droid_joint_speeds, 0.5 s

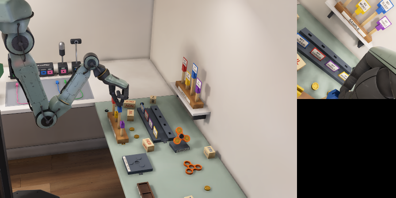R joints -18 6 138 -17 -105 -1, 517 86 959, 8 -17 -98, 99 9 6, 0, tips 19 49 148, 22 64 151, 8 52 82, -13 49 73. Torso joints 612. Base. Camera 388 -1562 1945, 14 85 -50, 99 -13 6

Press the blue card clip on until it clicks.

[0.00, -0.04, -0.03, 0.01, 0.07, 0.02, 1.00, 0.001, 0.005, -0.002, 0.001, -0.005, -0.002, 0.000, 0.000, 0.000, 0.000, 0.000, 0.000, 0.000, 0.000, 0.000, 0.000]
